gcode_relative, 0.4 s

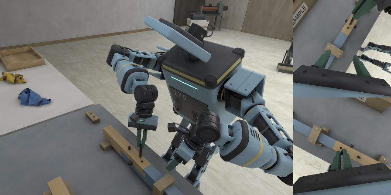R 495 92 171, 24 19 -95, 63 -77 0, 8. L 462 243 186, 14 -39 -91, -94 -34 0, 70. Base. Camera 884 564 742, -57 -65 -50, -77 64 4

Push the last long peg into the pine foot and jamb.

T1 G91 G1 X0.4 Y11.9 Z-10.0 A0.3 B-0.6 C0.5 S0.4
